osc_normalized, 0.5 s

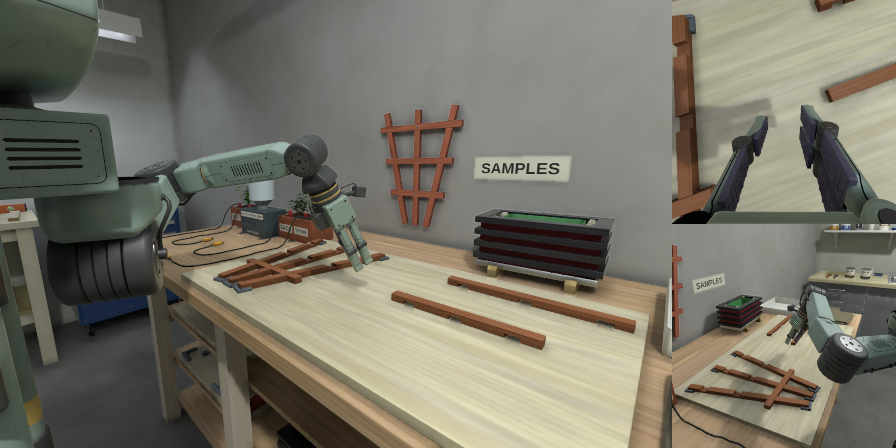R 664 -40 99, 42 -14 -90, -33 -94 -1, 37. Base. Camera 144 -514 311, 68 70 -19, 71 -70 -2

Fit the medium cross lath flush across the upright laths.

[0.062, -0.337, 0.003, -0.005, 0.009, -0.588, 0.38, 0.000, 0.000, 0.000]
